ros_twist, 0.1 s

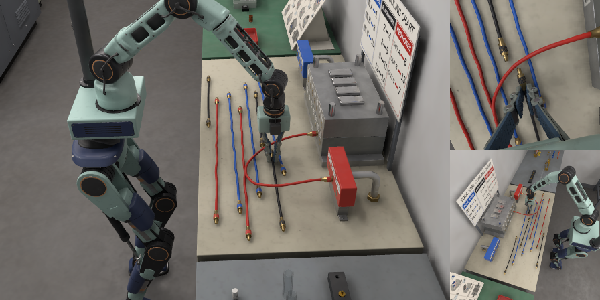R 534 -151 31, 0 6 -100, 100 3 1, 9. Base. Camera 384 -1483 1095, 0 79 -61, 100 -2 -3

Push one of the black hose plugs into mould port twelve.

twist: {linear: {x: 0.006, y: 0.096, z: 0.206}, angular: {x: 0.00, y: -0.01, z: -0.35}}
gripper: {position: 0.000}
cmd_vel: {linear: {x: 0.000, y: 0.000}, angular: {z: 0.00}}
